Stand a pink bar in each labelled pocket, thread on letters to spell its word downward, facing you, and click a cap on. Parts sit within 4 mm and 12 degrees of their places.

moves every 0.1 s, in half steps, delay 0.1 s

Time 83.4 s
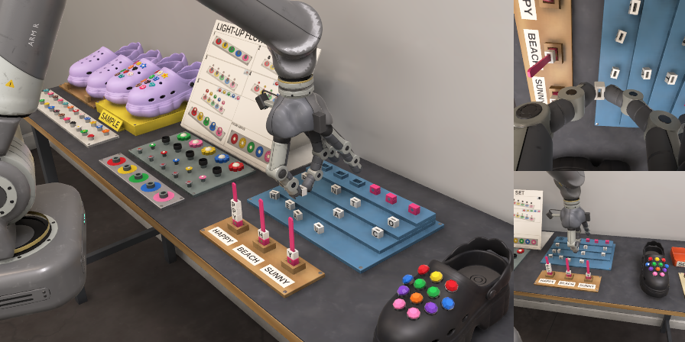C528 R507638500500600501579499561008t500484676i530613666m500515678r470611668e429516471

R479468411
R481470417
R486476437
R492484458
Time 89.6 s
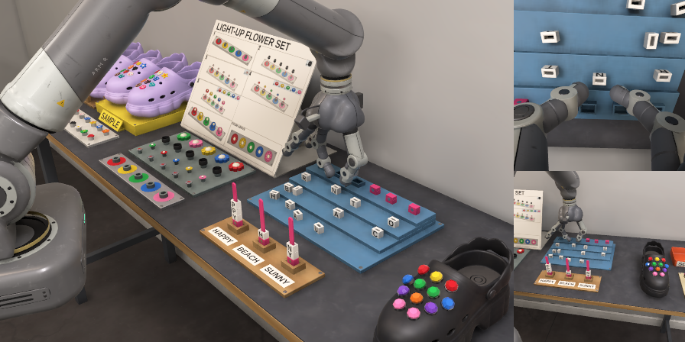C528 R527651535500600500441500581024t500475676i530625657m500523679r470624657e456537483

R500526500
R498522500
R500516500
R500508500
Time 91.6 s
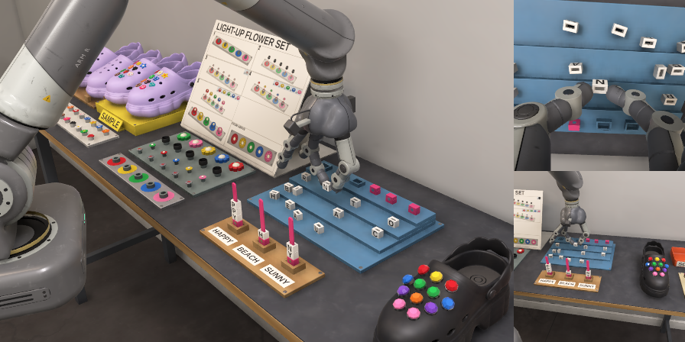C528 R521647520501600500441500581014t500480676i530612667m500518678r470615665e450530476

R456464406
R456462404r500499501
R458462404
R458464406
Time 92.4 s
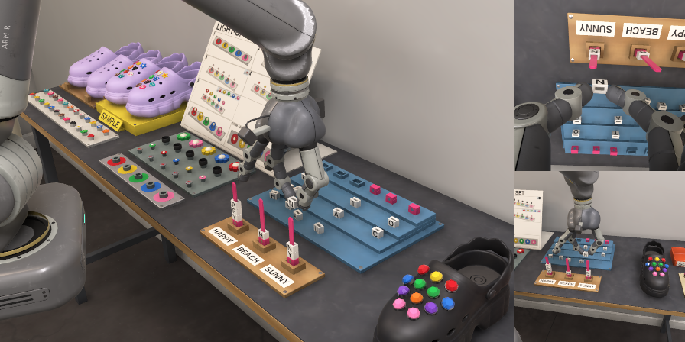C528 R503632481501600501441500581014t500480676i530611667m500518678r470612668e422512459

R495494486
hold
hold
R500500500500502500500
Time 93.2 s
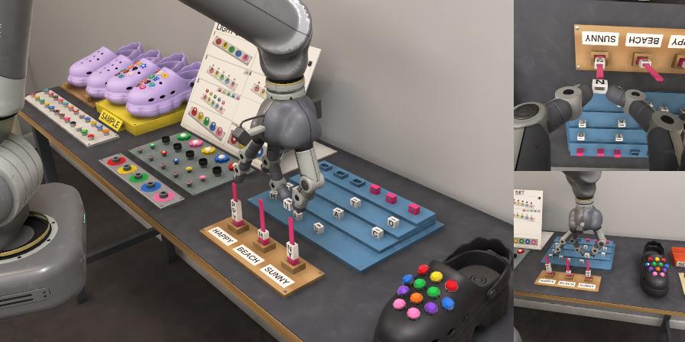C528 R502631478500600500442500581014t500480676i530611667m500518678r470611668e419512458

R500520500
R500518502
R500516502
R500518500
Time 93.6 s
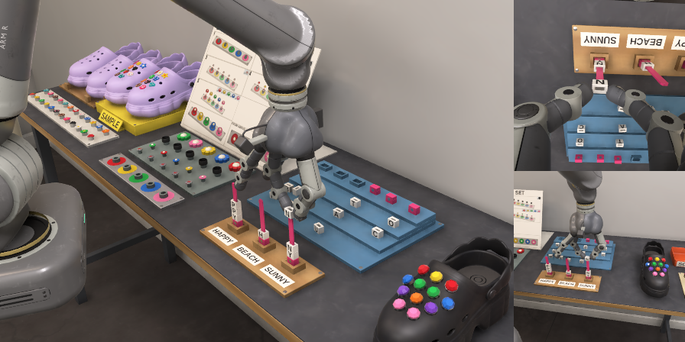C528 R502635478499600500442499581014t500480676i530611667m500518678r470611668e422512458

R500530500
R500540500
R500544500
R500544500
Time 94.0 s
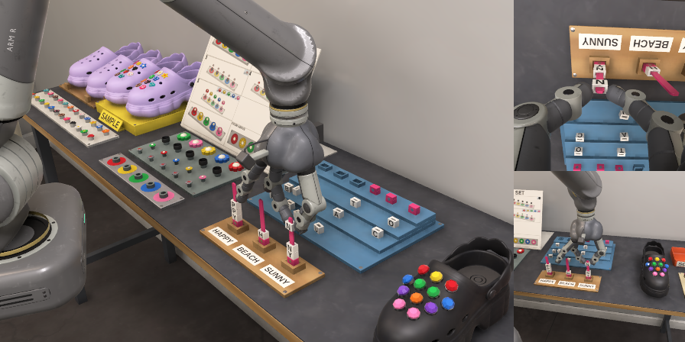C528 R503642478499600500442499581014t500480676i530611667m500518678r470611668e425514458

R498532500
R500518500
R500506500
hold
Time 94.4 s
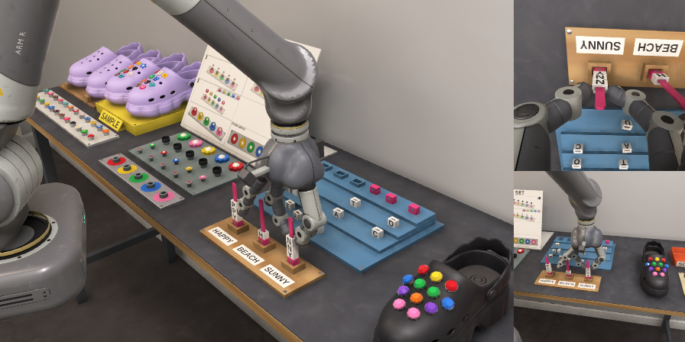C528 R502648478499600500442499581014t500480676i530611667m500518678r470611668e430516458

hold
Rt500503499m500496499r500505496
Rt500501500m500499500r500502499
Rt500499500m500501500r500501500
Rt500498500m500502500
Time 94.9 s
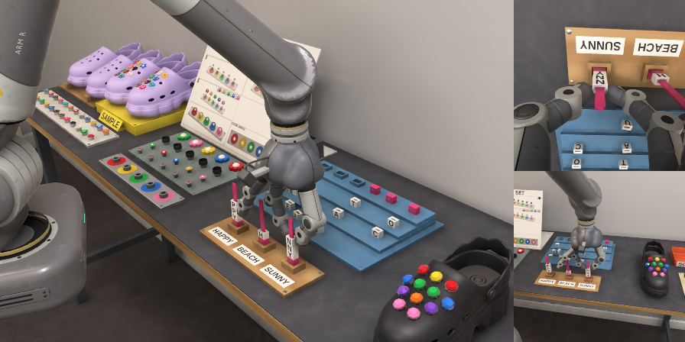C528 R502648478499600500442499581015t500480676i530611667m500518679r470611669e430515458

Rt500496500m500503500
Rt500495500m500504500
Ri500504497r500505496
Rt500498499i500509494m500501499r500508494
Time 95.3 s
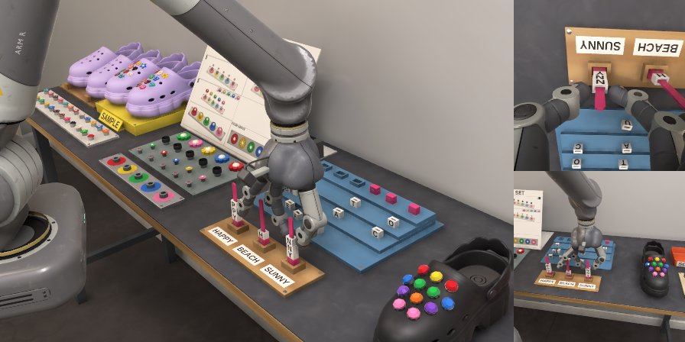C528 R502648478499600500442499581022t500477676i530611667m500522679r470610669e430515458

Ri500510492r500506496
Ri500508493r500505496
R500498500i500505495r500506495
R500482500i500504497r500508493
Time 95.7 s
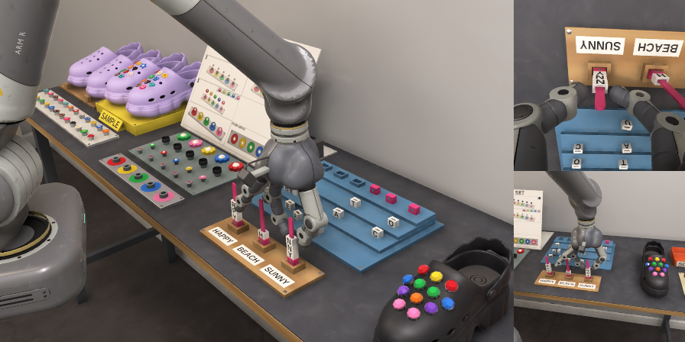C528 R502648478499600500442499581024t500475676i530621660m500522678r470616665e430515458

R500460500500498500500r500507494
R502434500
R508420504500496500500r500502498
R535446516500494500500
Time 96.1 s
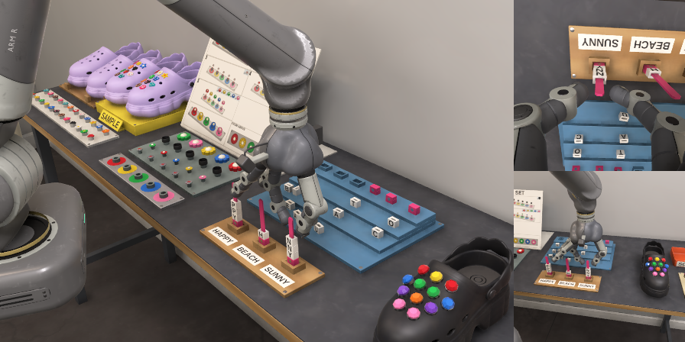C528 R503640478500600501441499581024t500475676i530625657m500522678r470624658e425513458

R566486528500492500500
R582526535498490502500
R582548537498492500500
R580554537500492498500t500501500
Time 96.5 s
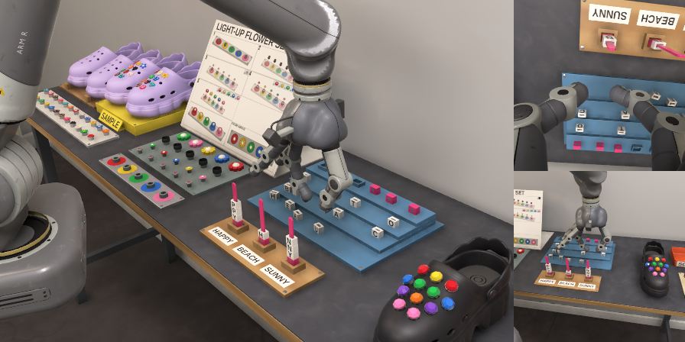C528 R515635483499600500436499577024t500475676i530625657m500522678r470624657e433517459

R582554537502492498500
R580554535500492498500
R576552534500494498500
R560540525
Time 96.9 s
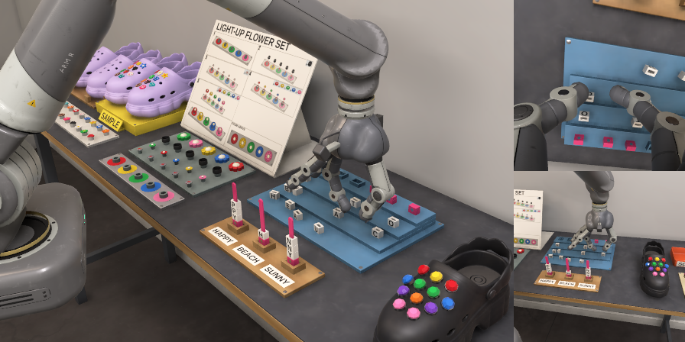C528 R534648492499600500431499573024t500476675i530625657m500522678r470624657e456532463

R539526516
R518512507
R506504504
hold
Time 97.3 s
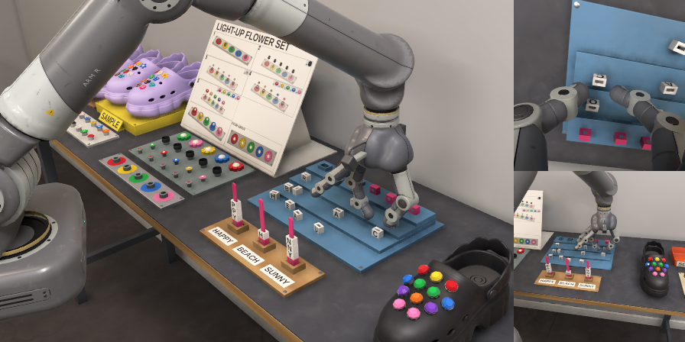C528 R542653495499600500431500572024t500476675i530625657m500522678r470624657e460537465

hold
R498506500500498500500
R498514500500496500500
R500522500
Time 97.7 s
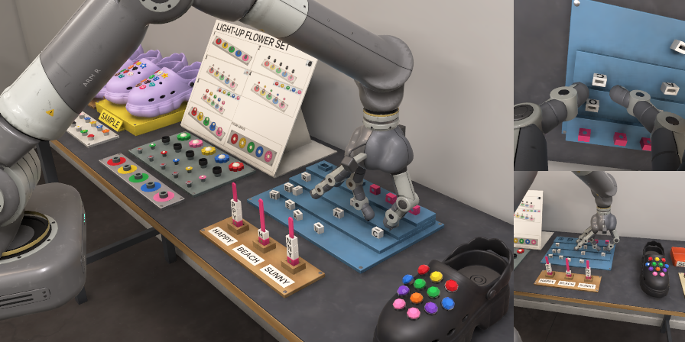C528 R541654496500600500430500572024t500476675i530625657m500522678r470624657e460537465

R500526500
R500522500
R500516500
hold
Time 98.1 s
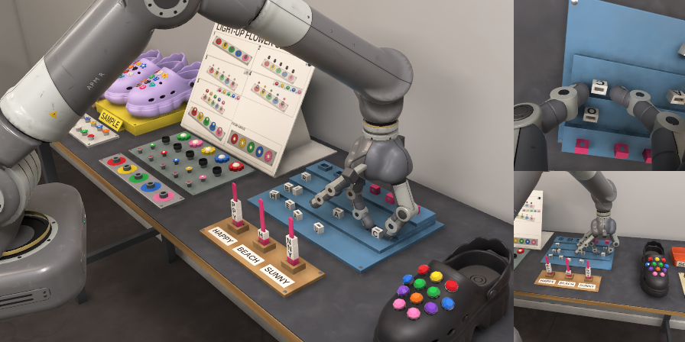C528 R542659496500600500430500571024t500476675i530625657m500522678r470624657e462539465

hold
Rt500499501
R500502500
Rt500503501m500496500
Rt500504500
Rt500505500m500495500
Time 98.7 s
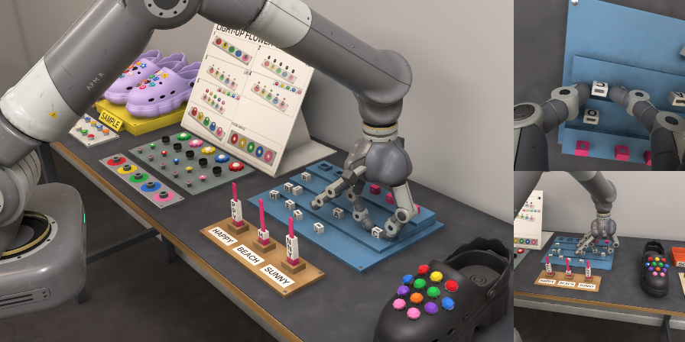C528 R541659495500600500430500571020t500477676i530625657m500521678r470624657e462539465

Rt500502500m500499500
Rt500503499i500498501m500496499r500497502
Ri500496504r500493506
R500500502t500503499i500495504m500495499
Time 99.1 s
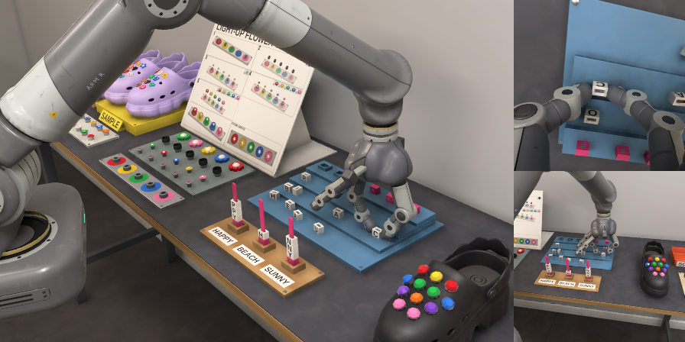C528 R542659495500600500430500571016t500479676i530623659m500518678r470622659e462539465

R498484502i500492506r500494505
R494466500t500503499r500493505
R474448498i500493505r500494504e464462502
R448438497r500495503
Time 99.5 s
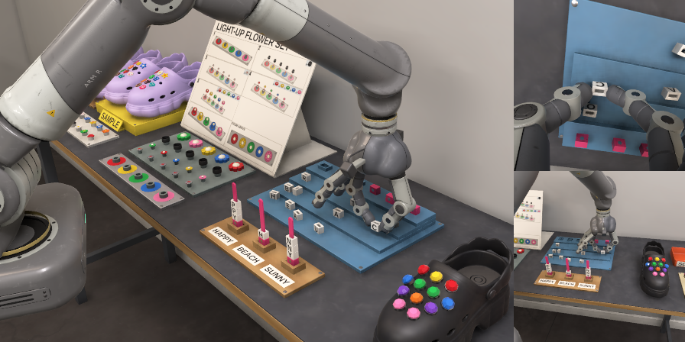C528 R540654496500600500430500571015t500480676i530615664m500518678r470614665e461537465

R424444498500502500500
R410458497
R406466500
R406466500500502502500
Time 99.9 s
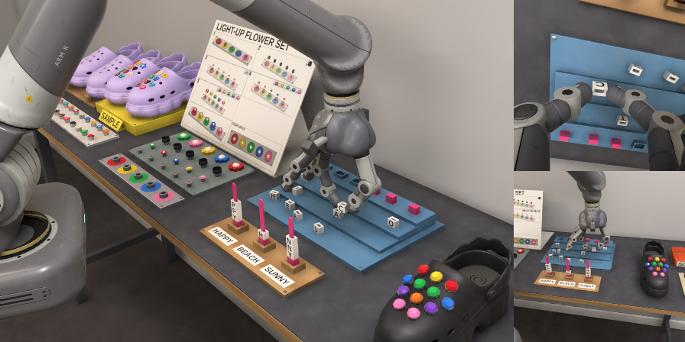C528 R523643495501600500430500572015t500480676i530612667m500518678r470611667e446525464

R406464498
R406464498500502502500
R408466499
R412468499
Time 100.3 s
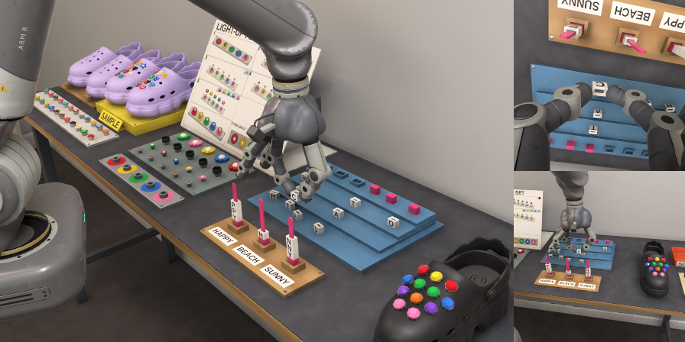C528 R500635495501600500431501573015t500480676i530612667m500518678r470610667e422512462

R432476502
R454484501
R478492501
hold
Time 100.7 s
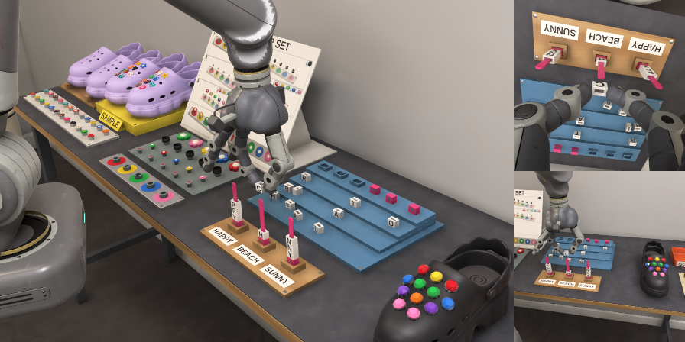C528 R489631495501600500431500573015t500480676i530612667m500518678r470610667e412509462

hold
hold
R502510500502504504500
R502518500504506508500
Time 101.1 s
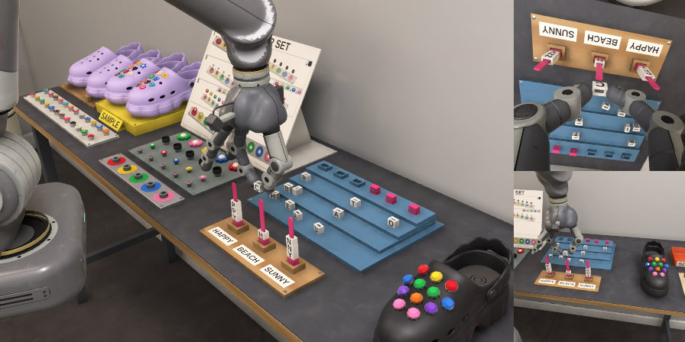C528 R489631495500600501431500573015t500480676i530612667m500518678r470610667e412509462

R504522500504504506500
R502520500502502502500
R498516500
R498518500
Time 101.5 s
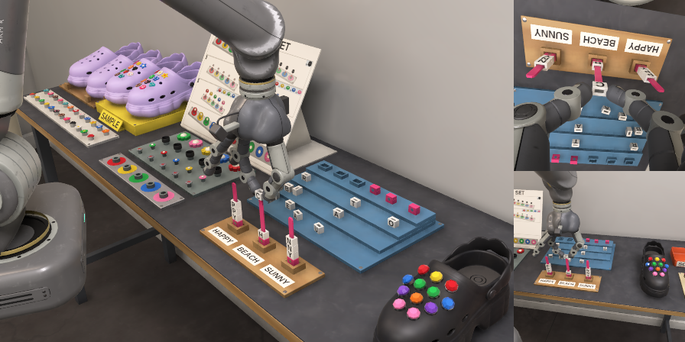C528 R489635495496600503434496575015t500480676i530612667m500518678r470610667e416510462

R500536500
R500554498
R502560498
R500558500
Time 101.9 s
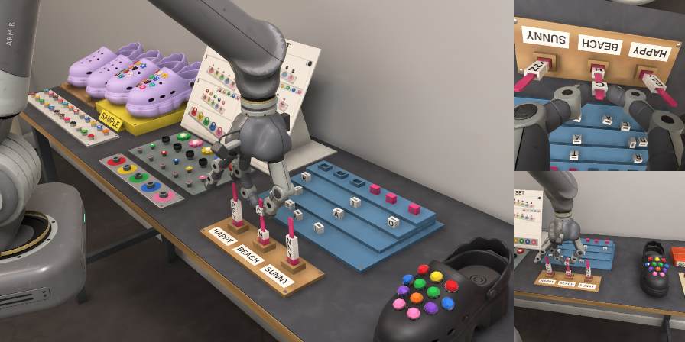C528 R489644495496600503434496575015t500480676i530612667m500518678r470610667e421512462

R498540502
R500520502
R500506500
hold
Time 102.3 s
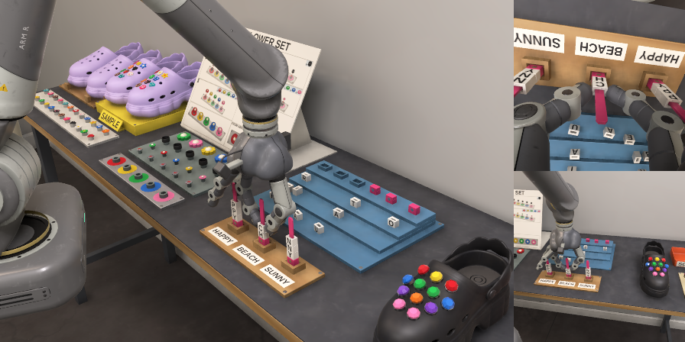C528 R489652495497600503434496575015t500480676i530612667m500518678r470610667e427514463

hold
Rt500502500i500499501
Rt500501500i500499500m500499500
Rt500499500i500500499m500501500
Rt500498500i500501499m500502500
Rt500496500m500503500
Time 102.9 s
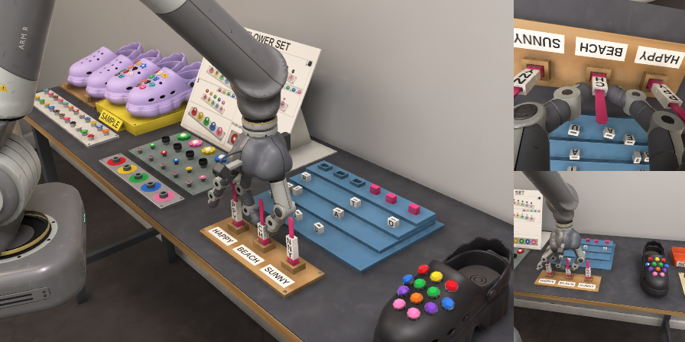C528 R489652495497600503434496575017t500479676i530611667m500519679r470610667e427514463

Rm500503500
Rt500498500i500504498m500503500r500505497
Ri500508494r500509494
R500496500i500509493r500510493
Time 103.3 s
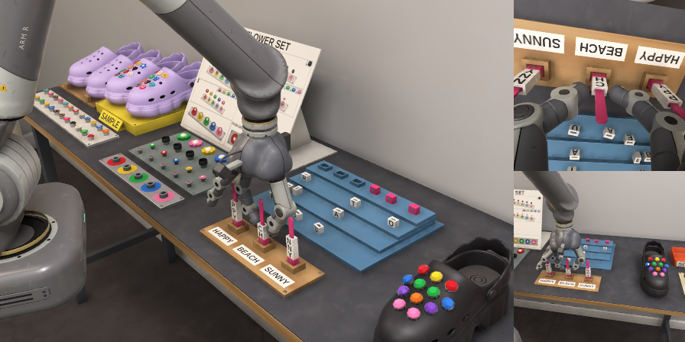C528 R489652495497600503434496575023t500476676i530616664m500522678r470615665e427514463

R500480500i500507494r500508494
R500456500i500505496r500505495
R500426500r500503497
R504408502498500498500i500502498r500502498
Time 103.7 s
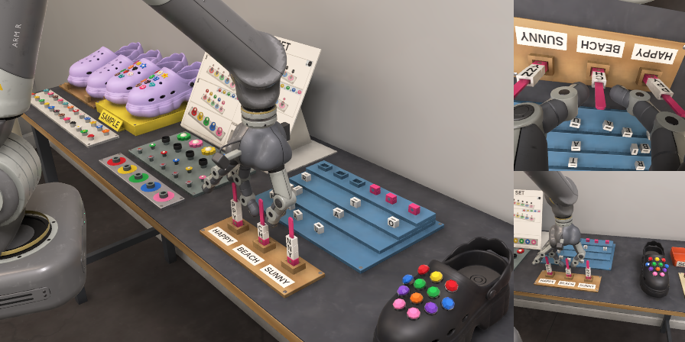C528 R489645495497600503434496575024t500476676i530623658m500523678r470622659e424513462

R525418513r500505496
R548448527
R568500538498502500500r500502498
R579544543498502498500
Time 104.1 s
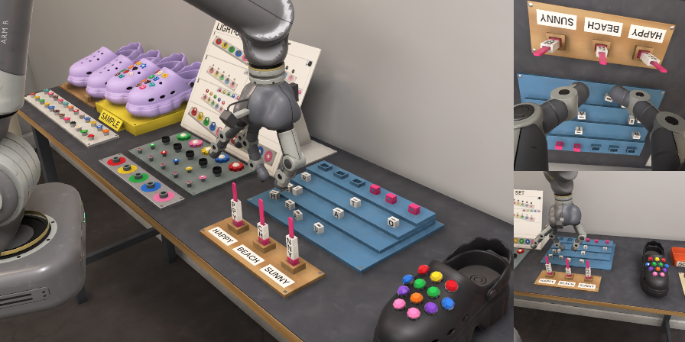C528 R496631499498600502434497575024t500476676i530624657m500523678r470625657e418511462

R583562545
R583564547498500498500
R581564545
R577562544500500496500
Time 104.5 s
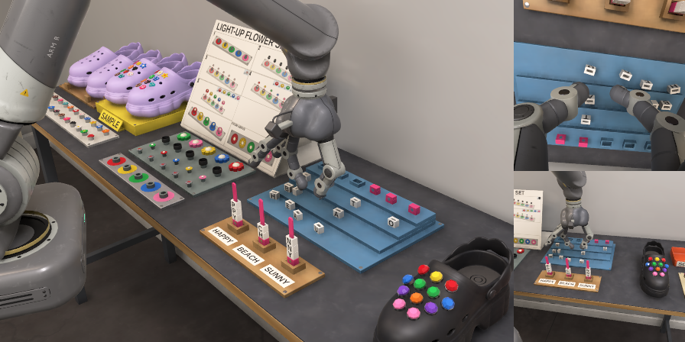C528 R514643509498600500434499575024t500476676i530624657m500523678r470624657e439520467

R562548532
R543534521
R521518511
R506506504
